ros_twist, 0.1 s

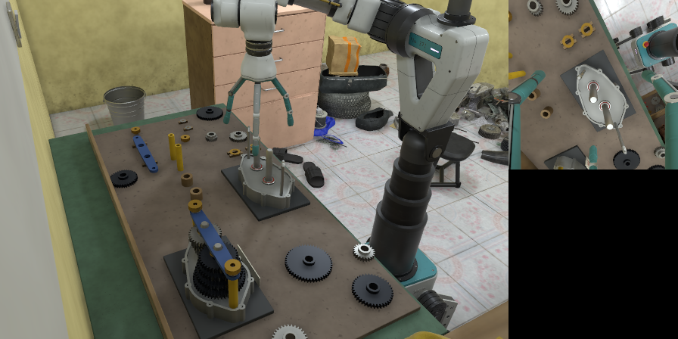R 507 -49 1015, 0 0 -100, -58 81 0, 175, tips 0 -96 200, 83 48 200, -83 48 200. Base. Camera 870 830 1563, -31 -76 -57, -93 37 1

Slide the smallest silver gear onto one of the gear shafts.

twist: {linear: {x: 0.004, y: -0.026, z: 0.019}, angular: {x: 0.00, y: 0.00, z: 0.00}}
gripper: {position: 0.174}
thumb: {thumb_x: 0.000, thumb_y: 0.045, thumb_z: 0.000}
index: {index_x: -0.035, index_y: -0.019, index_z: 0.000}
middle: {middle_x: 0.035, middle_y: -0.019, middle_z: -0.001}
cmd_vel: {linear: {x: 0.000, y: 0.000}, angular: {z: 0.00}}
